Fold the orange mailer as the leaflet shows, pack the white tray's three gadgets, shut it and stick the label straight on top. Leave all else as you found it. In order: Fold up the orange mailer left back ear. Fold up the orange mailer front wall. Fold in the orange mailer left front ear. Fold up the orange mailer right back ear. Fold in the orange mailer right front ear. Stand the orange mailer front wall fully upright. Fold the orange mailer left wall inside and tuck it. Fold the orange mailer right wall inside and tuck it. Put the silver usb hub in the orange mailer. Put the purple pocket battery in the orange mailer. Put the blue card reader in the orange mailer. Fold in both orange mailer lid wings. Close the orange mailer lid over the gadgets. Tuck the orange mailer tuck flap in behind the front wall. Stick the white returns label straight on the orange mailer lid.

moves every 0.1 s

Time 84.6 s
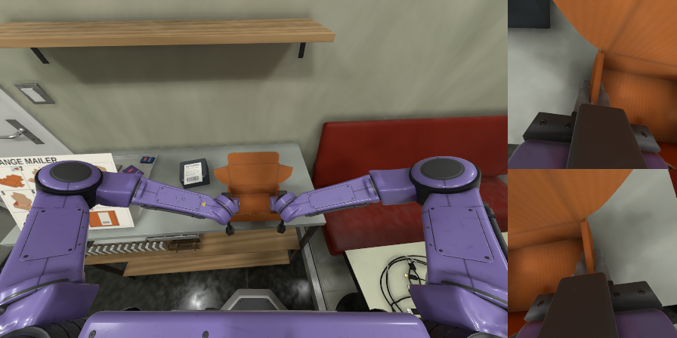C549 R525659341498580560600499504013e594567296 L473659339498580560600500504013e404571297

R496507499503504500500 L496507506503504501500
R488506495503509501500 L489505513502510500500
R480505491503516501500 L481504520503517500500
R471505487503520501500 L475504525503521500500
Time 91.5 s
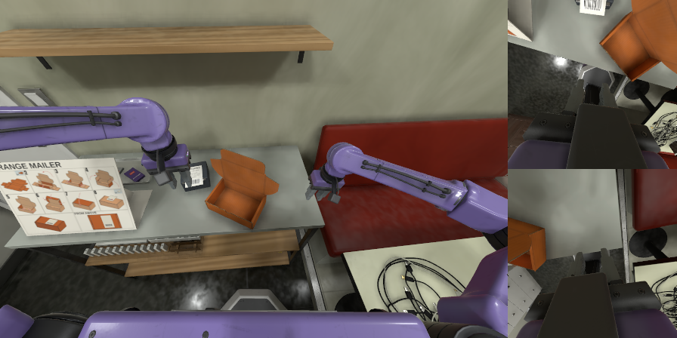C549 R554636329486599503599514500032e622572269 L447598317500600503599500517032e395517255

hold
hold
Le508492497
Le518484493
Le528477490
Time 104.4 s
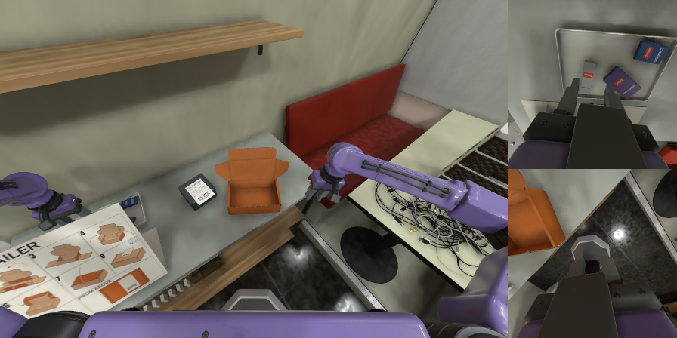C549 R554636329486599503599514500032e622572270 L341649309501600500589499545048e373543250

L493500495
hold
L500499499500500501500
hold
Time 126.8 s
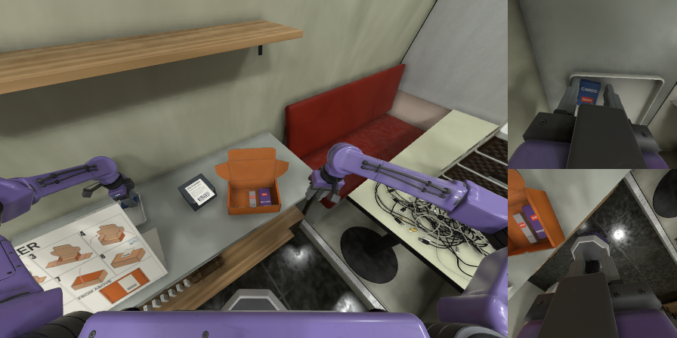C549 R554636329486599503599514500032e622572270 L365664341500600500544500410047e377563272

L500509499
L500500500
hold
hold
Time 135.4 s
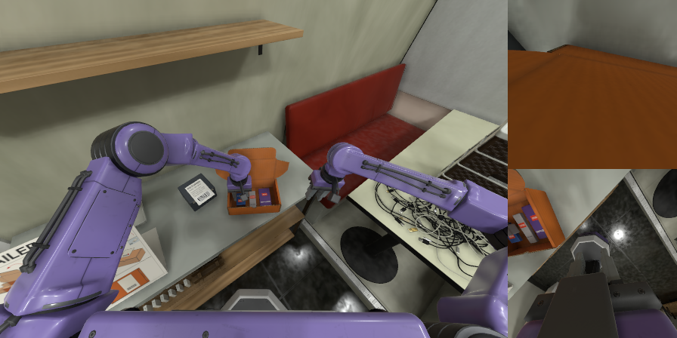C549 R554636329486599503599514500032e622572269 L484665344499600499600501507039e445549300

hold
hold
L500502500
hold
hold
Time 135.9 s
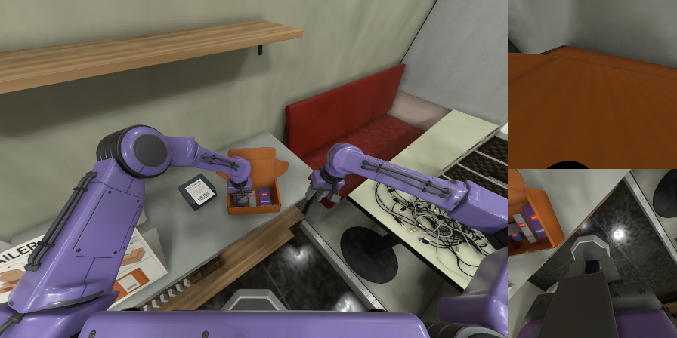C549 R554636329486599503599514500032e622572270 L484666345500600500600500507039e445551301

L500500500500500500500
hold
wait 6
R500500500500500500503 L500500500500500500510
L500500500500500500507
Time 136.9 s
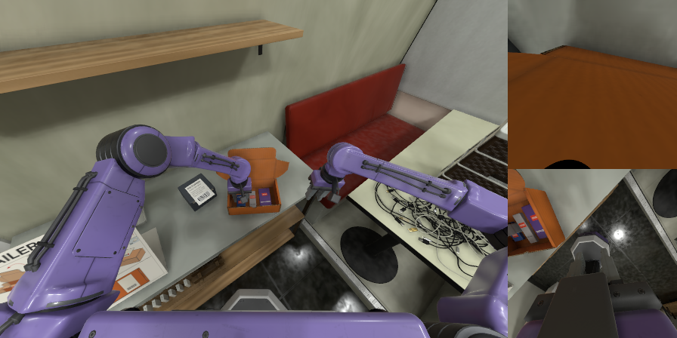C549 R554636329486599503599514500032e622572270 L484666344500600500600500507040e445551301

hold
hold
R498498502500497500500 L500494499
R493494510502486500500 L500472497
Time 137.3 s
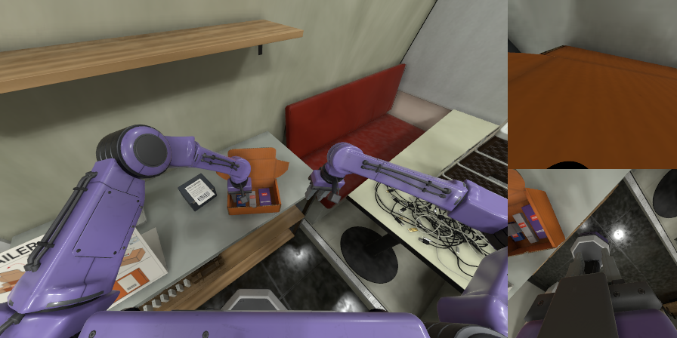C549 R554636329486599502599514501035e622572270 L484666344500600500600500507046e445551301

R488488519503474500500 L500449495500502500500
R484485525505465500500 L497437494500510499500
R482483528505462500500e481500525 L492439494500519499500e471463484
R482483528505461499500e479502525 L487449497501531498500e462474487
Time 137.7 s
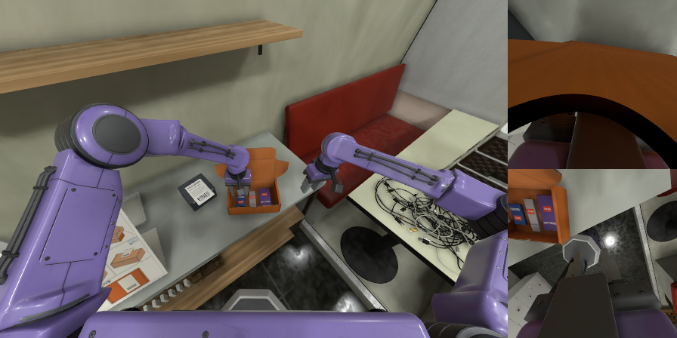C549 R550631337485599502593513536035e617571277 L483648343501600501600499498046e440538296

R482484528505461499500e478502524 L483457500502540498500e456484489
R482484529505461500500e477501524 L481462503503546497500
R482484529505461500500e476501523 L481464503503548497500
R482483528505461500500e475501522 L481464502503548497500
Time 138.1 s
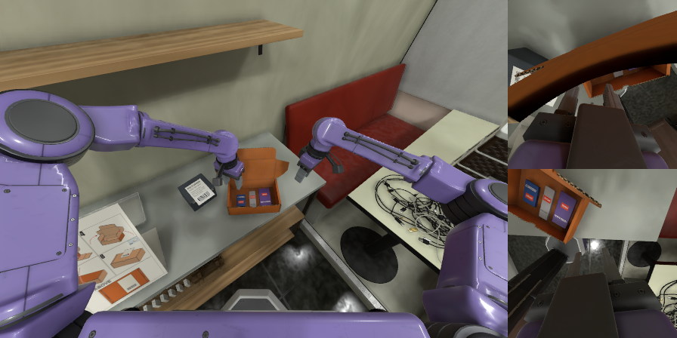C549 R544626346485599500567510574035e609571285 L478634343505600503586497450046e425533292

R483483527505461500500e473501522 L480465504503547497500
R483483528506462500500e473500520 L476467514503547497500
R483484528506462500500e471500520 L472471526503547497500
R482484529506461499500e468501519 L468474538503548497500
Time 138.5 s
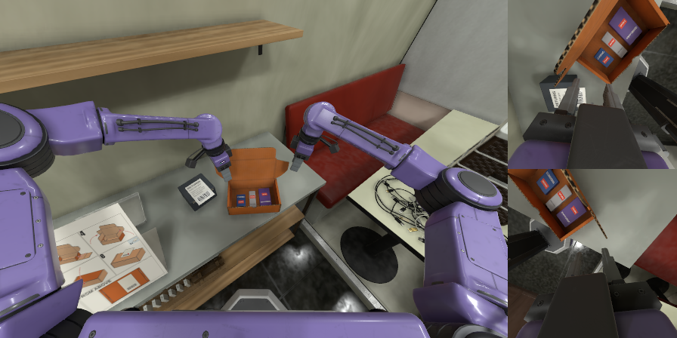C549 R538620356486599499527505596035e599571292 L470622347510599503546498411046e410536290

R483485527505464499500 L468479542503544498500
R488490518503475500500 L476486531502530498500
R495495509502488500500 L488494515502515499500
L497498503501505500500
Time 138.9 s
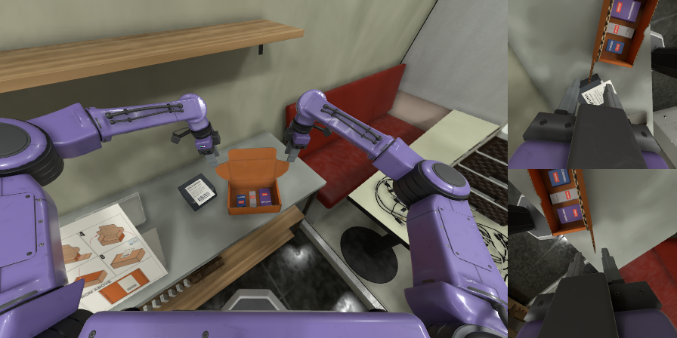C549 R534616363486599498494501600035e591571296 L462617358514599500508499400046e407543290

hold
L501499499
hold
R501501502 L502500503 B499500501
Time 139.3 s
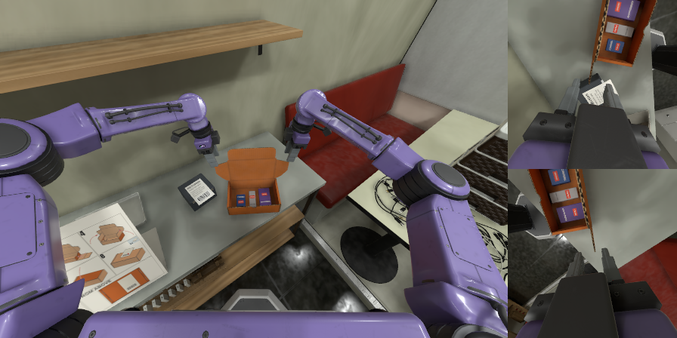C549 R533616363486599499494500600035e591571297 L461616358513599501507500400046e407543291

R503500504 L504500506500501500500 B496500505
R506500506500501500500 L506500509 B492500510
R507499508 L507499511 B489500514
R508499509500502500500 L508499513501501500500 B488500516
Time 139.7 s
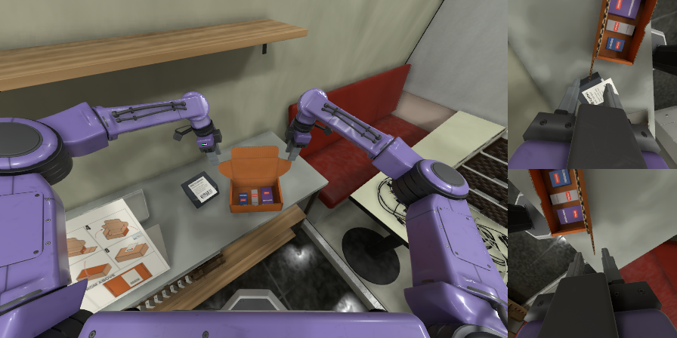C549 R535616365486599499494500600035e590571297 L463616361513599500506499400046e409544293

R510499510500502500500 L510499516500502500500 B488500516
R513500510500503500500 L512501516500503500500 B489500514
R515500508500503500500 L514500514500503500500 B492500511
R515500504 L515500510 B495500506
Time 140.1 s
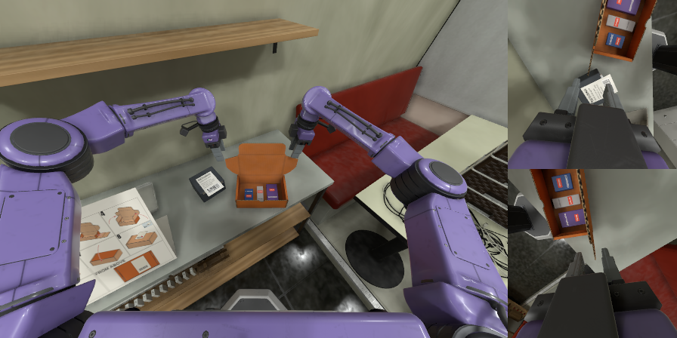C549 R539616368486599499497500600035e590571297 L467617366513599500503499400046e416546296

R514500500500503500500 L514499507501502500500
R513500498 L513500504500502500500
R510500497500502500500 L510501502500502500500
R506500498 L507501501
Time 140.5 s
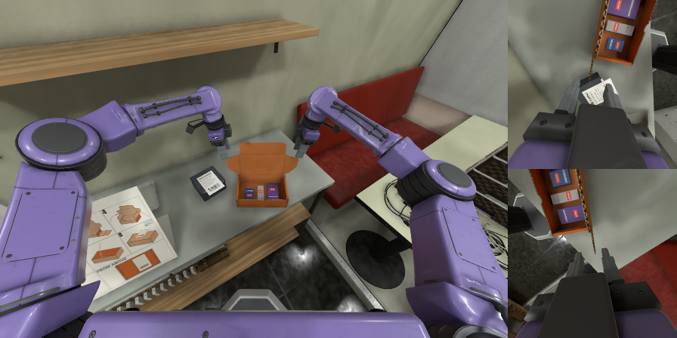C549 R543616368486599500500500600035e592570296 L471616368513599499500499400046e420547298

hold
hold
L499499500
hold
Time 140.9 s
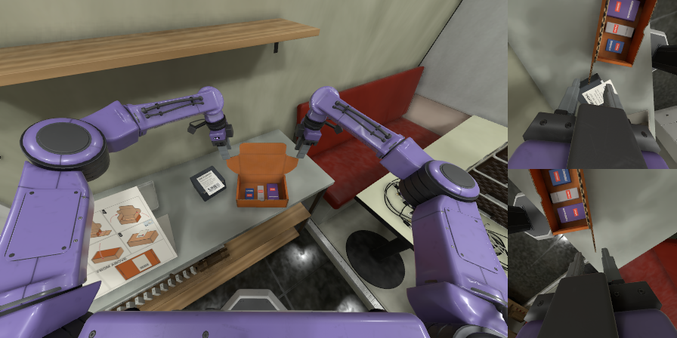C549 R544616368486599500500500600035e593570295 L472616368513599500500500400046e421547298

hold
L501500500e498505501
Le493513502
Le490520504
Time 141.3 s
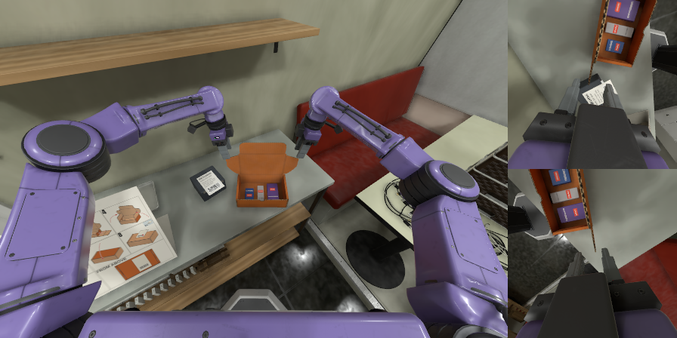C549 R544616368486599500500500600035e593570295 L472616368513599500500500400046e420549298

Le488525504
Le490526504
Le491528503
Le494527503
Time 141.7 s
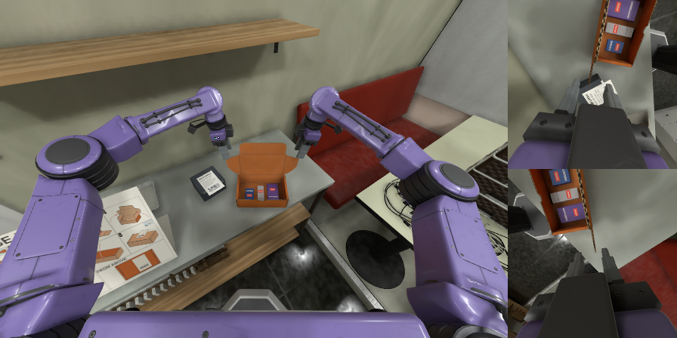C549 R544616368486599500500500600035e593570295 L472616368513599500500500400046e417557300

Le495526502
hold
hold
hold
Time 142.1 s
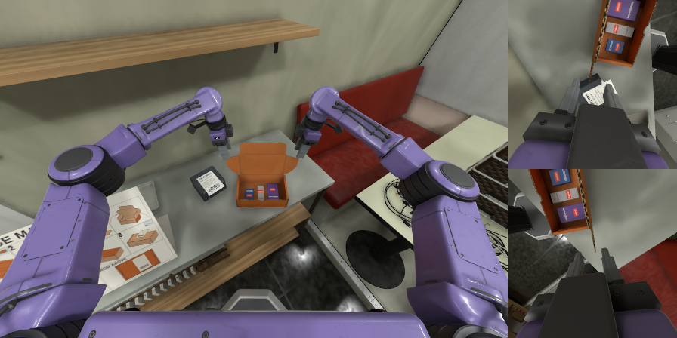C549 R544616368486599500500500600035e593570295 L472617368513599500500500400046e416564300

hold
R498512502 L500511502499500500488
R496524505499500500500 L500522504
R495531505 L501529504499501499500
R495528503 L502527503e503514502
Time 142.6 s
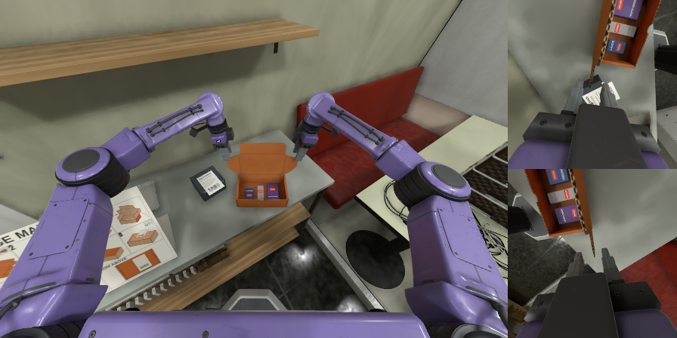C549 R543622369486599499500501600035e591573297 L472622369513599499500499400034e417567301

R497520501 L502520501e501512501
R497512499 L502513499e501508501
R499506499 Le500503500
L501503499
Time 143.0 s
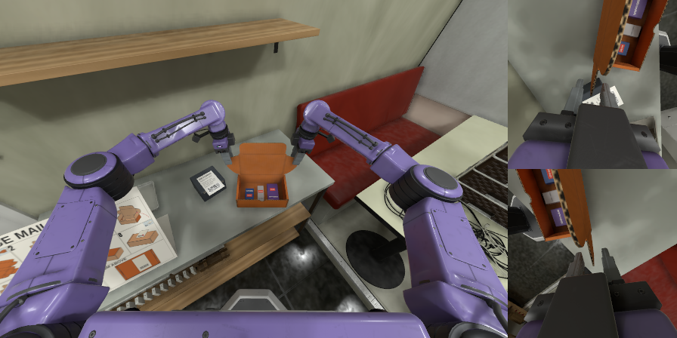C549 R542628369486599499500501600035e591575297 L473628369514599498499499400034e417570301

hold
hold
hold
hold
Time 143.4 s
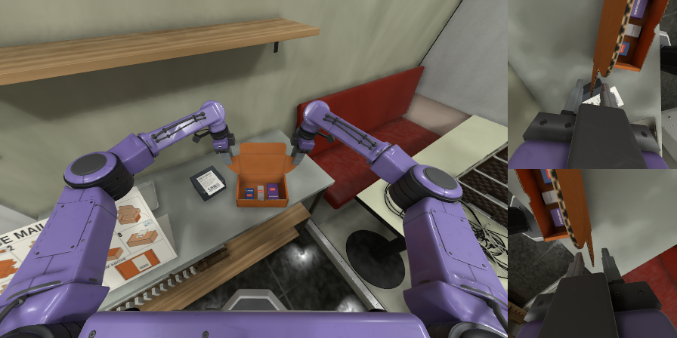C549 R542628369486599499500501600035e591575296 L473628369514599498499499400034e417569301

hold
R500500499500500500465 L500500499500500500466
hold
R500500500
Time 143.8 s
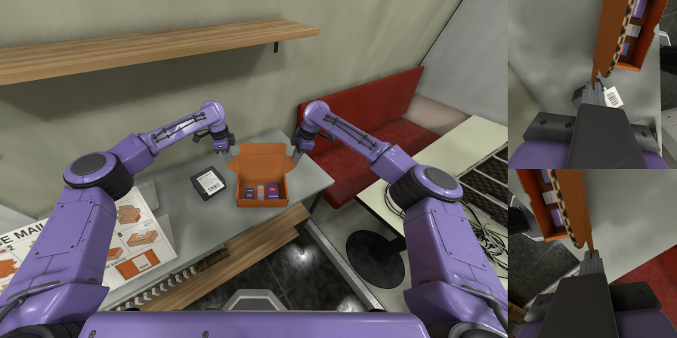C549 R542628369486599499500501600002e591575296 L473628369514599499499499400002e417569301

hold
R500500499500503500500 L500500499500497500500
R499500493502514500500 L500500494502486501500
R498500487503527500500e522498489 L501500488504472501500e480491494
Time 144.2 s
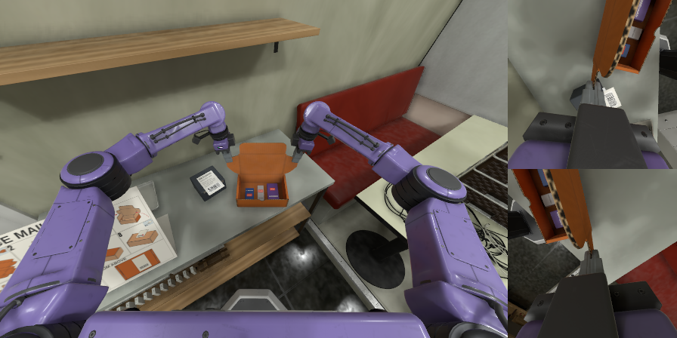C549 R542628368486599501509500600002e592575296 L473628368514599501508500400002e416569301

R496500482505538500500e527497485 L503500482505462500500e475489491
R494501480505544501500e525496485 L505501480505456499500e478488491
R492501480505546502500e520493487 L507501480505454498500e485485493
R490502481505547503500e516492490 L510502481505453498500e492484495
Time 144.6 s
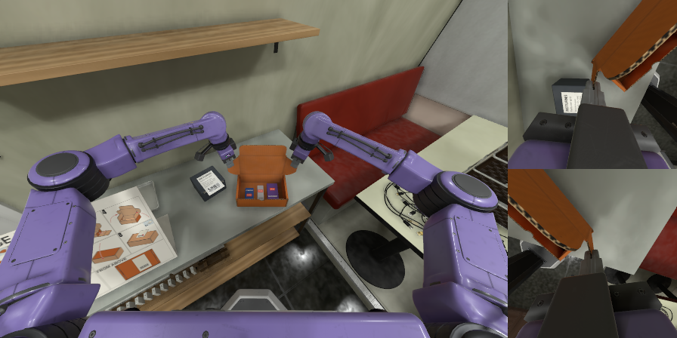C549 R540628362489598515557494582002e601574291 L475628362512598515556506417002e408565297

R489502482505547504500e510492493 L512502482505453497500e498483497
R487503484505547505500e505492496 L513503484505453496500e503484499
R485503486505546505500e500492500 L514503486505454495500e508484501
R485503488505546506500e496492503 L515503488505454494500e513485503
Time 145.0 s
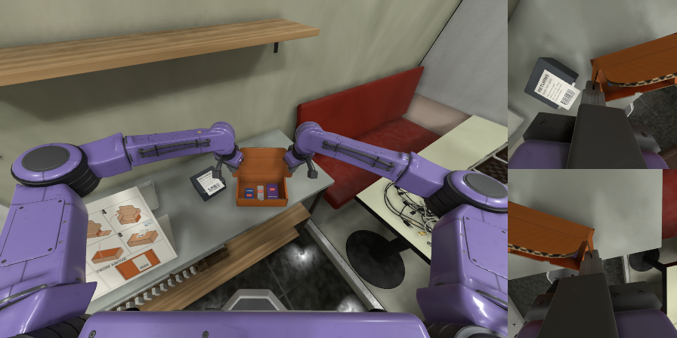C549 R536629356495596526592494539002e604571289 L479629357505596526591506460002e407560297

R484504490506544507500e493493505 L515504490506456493500
R485505492508540508500e494495504 L515505491508459492500
R489508490513531507500e500498500 L511507490513469493500
R493511487518520505500e506505496 L508511487518480495500
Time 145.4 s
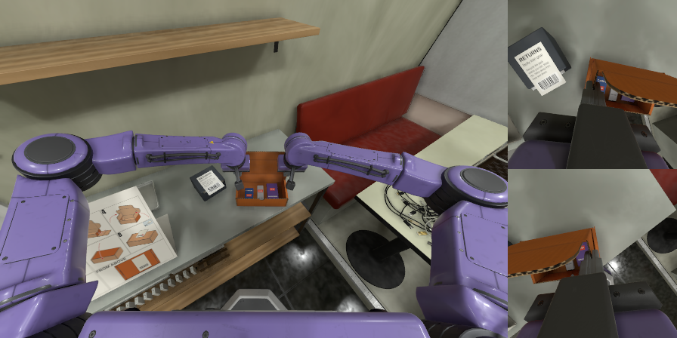C549 R531631353501592539600501495002e602568290 L483631353499592539600500504002e412555297

R497515484524510503500 L504515484524490497500
R499519482528504502500 L501519482528496498500
R500523482531501501500 L500523482531499499500
R500525484533501500500 L499525484533499500500e512520509
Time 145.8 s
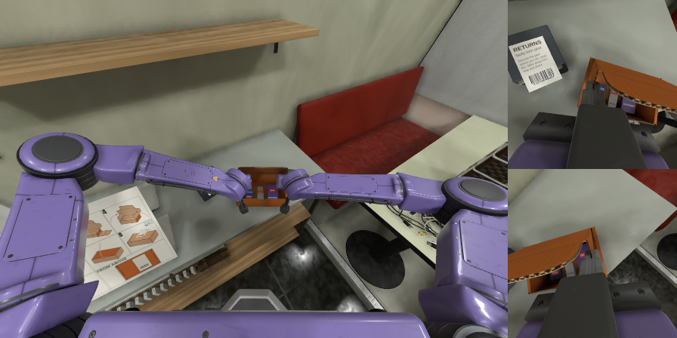C549 R531636348502577563599505491002e606574287 L484637349498577563600496508002e413554298

R500526487533501500500 L500526487533499500500e518532512
R500525489530500501500 L500525490530499500500e519540512
R500521493524500501500 L500520493524500499500e516537509
R500514495516500500500e495525497 L500514496517500499500e508533504
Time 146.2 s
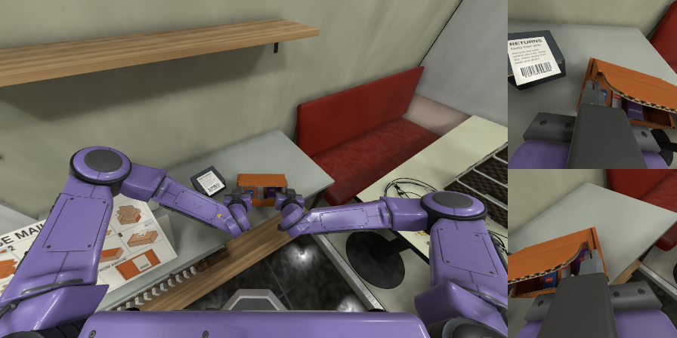C549 R530645344502550587599508493002e606584286 L484645344498550587600492506002e419566301

R500505497505500500500e499511498 L500505498505500500500e496519500
R500496500494500500500e503498499 L500496501494499500500e489501498
R500485505481500500500 L499485505481499501500e483477494
R500479508472500500500 L499478509472499501500e482461491
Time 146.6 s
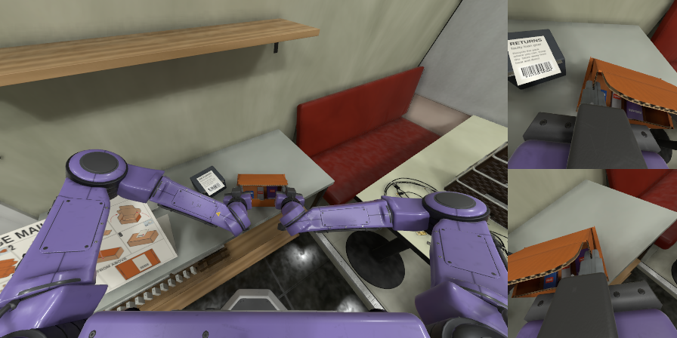C549 R531643345502556583599508492002e606584286 L484643345498556583600493507002e416568301

R501476512468500500500 L499475512468499500500e488457490
R500477513470500500500 L500476513470499499500e491462490
R500483510479501501500 L501482510479499499500e497477494
Le499489497
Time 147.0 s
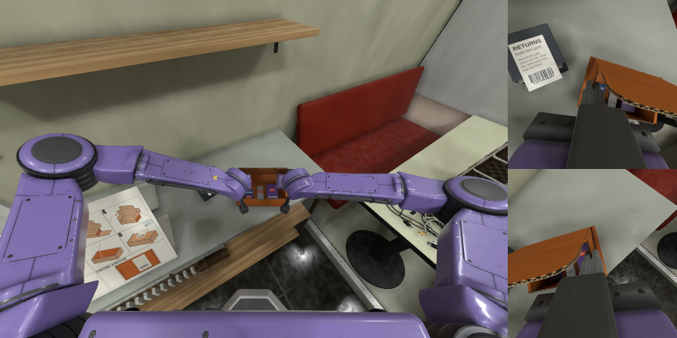C549 R531636348502579561599505491002e606573287 L484636348498579561599495509002e412555297

R500496501
R500498500500500500500
hold
hold
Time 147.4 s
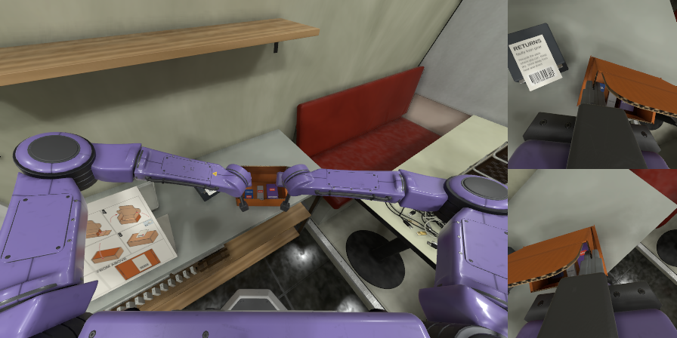C549 R531635349502580560599505490002e606572287 L484636349498580560599495509002e412554297

hold
hold
R500500500500500500520 L500500500500500500524
hold
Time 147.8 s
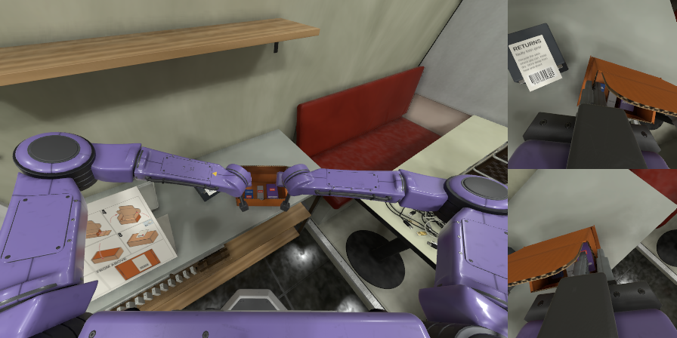C549 R531635349502580560599505490022e606572287 L484636349499580560599495509020e412554297

hold
hold
R500498497 L500497498
R501485488 L499484488
R506473479499499500500 L499468477
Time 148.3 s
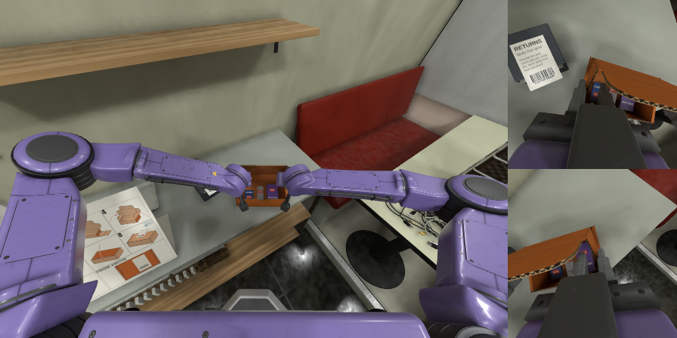C549 R531634347502580560599505490022e607571286 L484634348498580560599495509026e412553296

R524471478494492503500e534491467 L502458472497503501500e489475487
R543480487488484506500e546497450 L506456473494505501500e489477487
R546496516483479508500e535503460 L509457477492507501500e494487491
R536508545482476509500e510506488 L513459481491507501500e495480489
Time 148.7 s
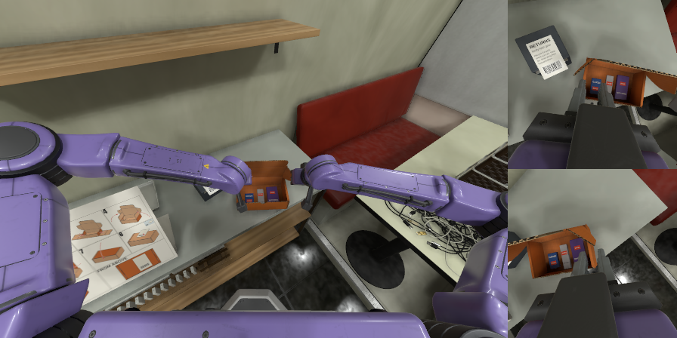C549 R541627344490586550599509504022e619569275 L486620339501583556600496505026e408545294

R519514562482474512500e489509515 L518464491491506501500
R504513563482473516500e475516529 L523468501491503501500
R492509554484472521500 L529472506492502502500
R484505543485471525500 L533473507493501503500
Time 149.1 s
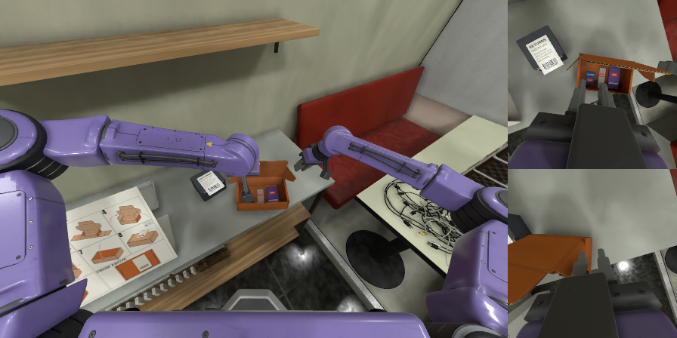C549 R545632363464591522591529530022e612574281 L493609337502588547600498500026e413539291

R466506527490471530500 L537479509494500502500
R445508512495472534500 L539487511495500501500e540498509
R427514502495483531500 L540496514496500501500e541506511
R421519498490497523500 L539502514497500500500e542510511
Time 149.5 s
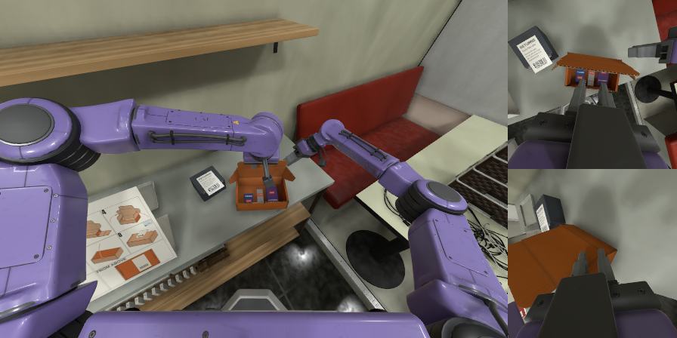C549 R529635370431572497562561550022e595584293 L505603341500591541600500500026e426538295

R439516497489504513500 L530503511
R465509497493505506500
hold
L502500500
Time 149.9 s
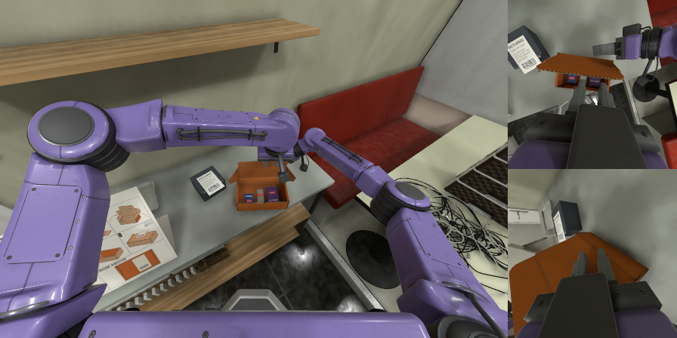C549 R514638369423563493555572542022e586589296 L513604344500592540600500500026e435539296

hold
hold
hold
R523489505507499490512 L483498488500502501508
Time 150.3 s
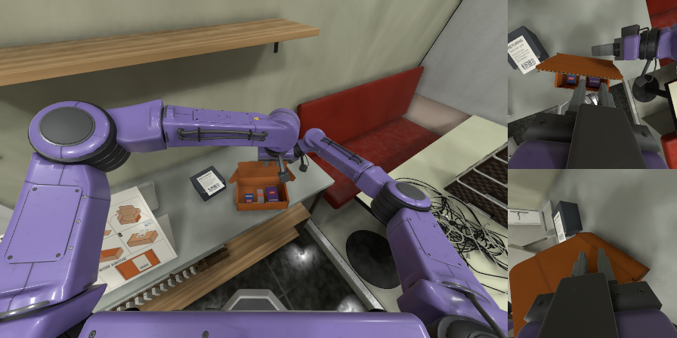C549 R514638369423563493556572541022e587589296 L514604344500592540600500500026e435540297

R547477507515499481500e532474491 L465498477500505502500e461493492
R565466498519498476500e552465479 L449502474501512504500e444497489
R569463483519498476500e560466468 L443509477502518506500e438506488
R566463471519498476500e561466459 L440515482503523508500e436513485
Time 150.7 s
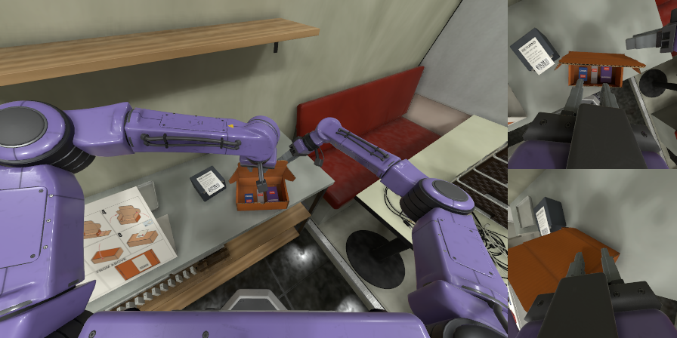C549 R532629369440580506569548554034e601579290 L500605337501591541599504488034e419538294

R560465463519498475500e556469452 L441519486503524509500e437519483
R545470450522498471500e550472448 L447522494503524509500e445524483
R525476441524497467500e539478453 L455526504503523509500e455528486
R491493450524497468500 L466532520502522509500
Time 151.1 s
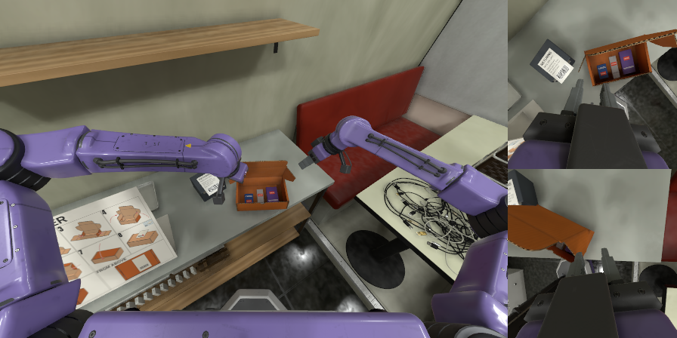C549 R549619354468591527578509563034e619570273 L481612334505590544591514461034e399546288

R464508469520498474500 L477535531502520508500
R462513488513499484500 L486527529502514505500
R476509498506499492500 L493516519
hold
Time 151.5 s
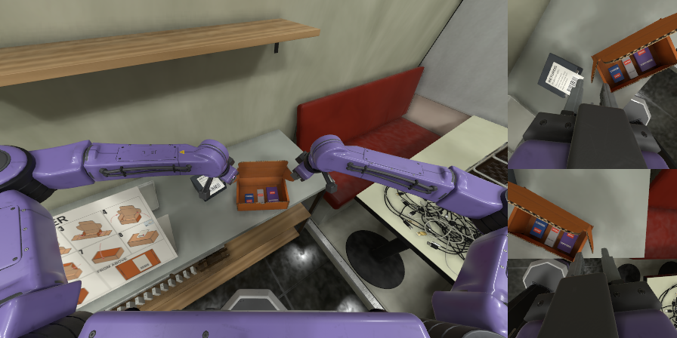C549 R540622346489589544575479563034e617568276 L476622343507589545581521445034e396554287

hold
hold
hold
R499501501
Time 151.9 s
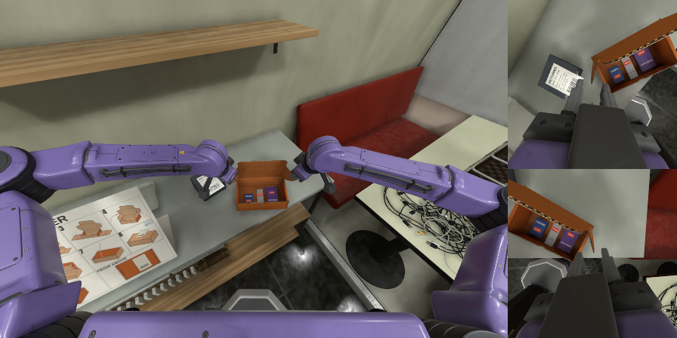C549 R539621346489589544575478563034e615567278 L475621343507589545581521445034e395554289

hold
R500502502 L500501502
R500501501
R500501501
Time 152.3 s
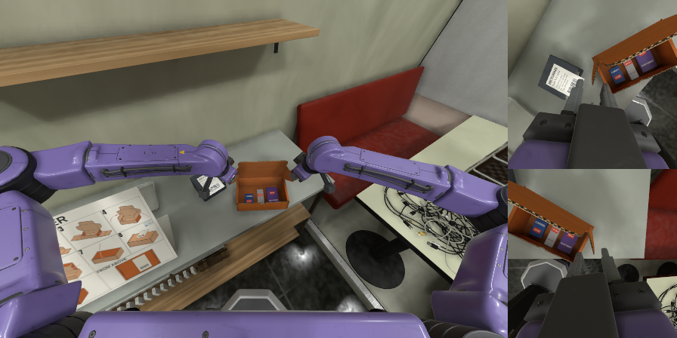C549 R539622346489589544575478563034e616568278 L475622344507589545581521445034e395554288

hold
hold
hold
hold
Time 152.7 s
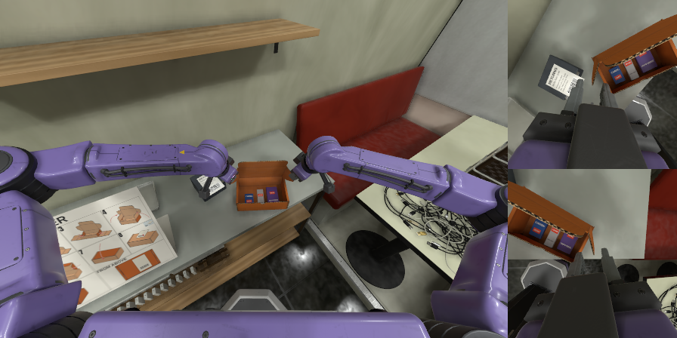C549 R539622347489589544575478563034e616568278 L475622344507589545581521445034e396554288

R500510504501498499500 L501511503500500501500
R500520508502496498500 L502521507501500501500e506512507
R499526511 L502527510
R498524511501497499500 L502525511
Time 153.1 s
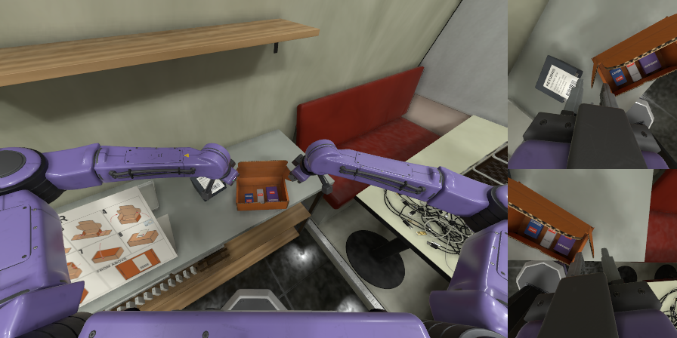C549 R539627349489589545572476565034e615569279 L476627346506589546581522446034e397557290

R497517509 L501518509
R498511505 L501512506
R499506502
hold
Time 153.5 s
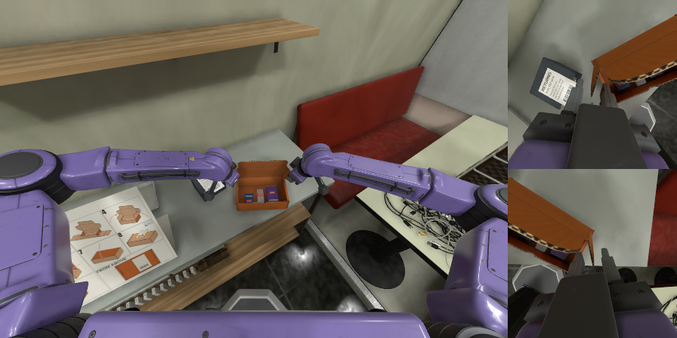C549 R538632351489589545571476566034e613571280 L476632348506589546581522446034e399559292

hold
hold
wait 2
R500499499 L500500499
R501498498 L500499498
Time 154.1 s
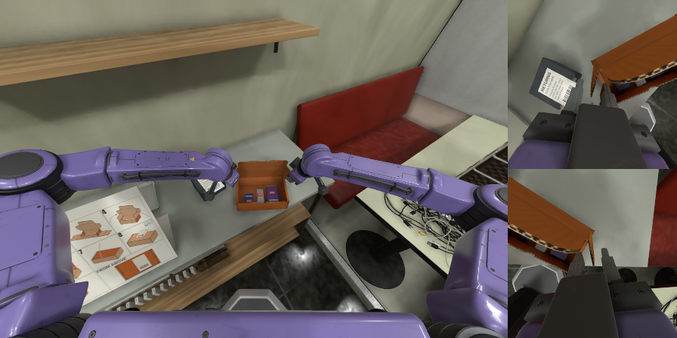C549 R538632351489589545571476566034e613571281 L476632348506589546581522446034e399559292

R501498498
hold
hold
hold
R500500500500500500466 L500500500500500500466
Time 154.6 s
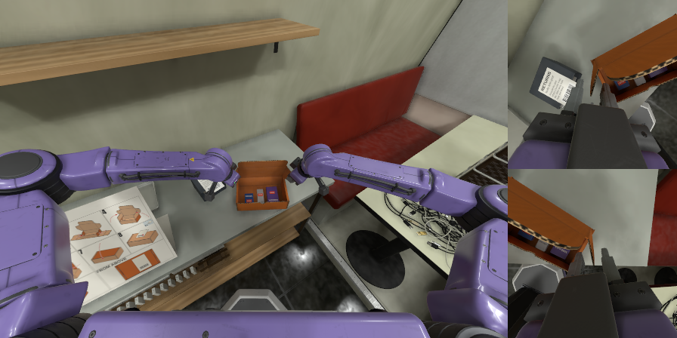C549 R538632351489589545571476566034e614571280 L476632348506589546581522446034e398559292

hold
hold
hold
R499500500499502501500 L501500500500498499500
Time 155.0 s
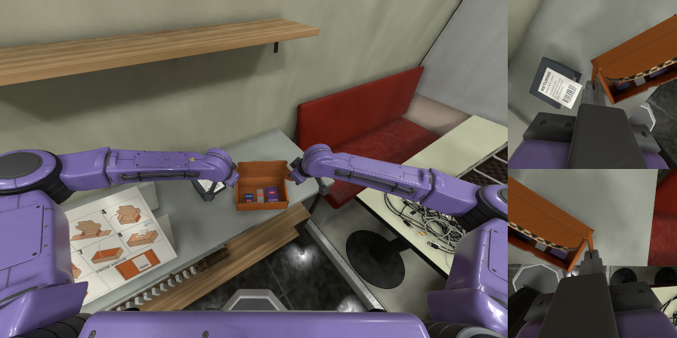C549 R538631351489589545571476566002e614571280 L476632348506589546581522446002e398559291

R495501500498513505500e495502506 L505500501498488495500
R491501501496526509500e489501512 L508500502497477491500
R487502500496535512500e487500514 L511501502498468488500
R486502500497539513500e485499515 L513501501499465487500
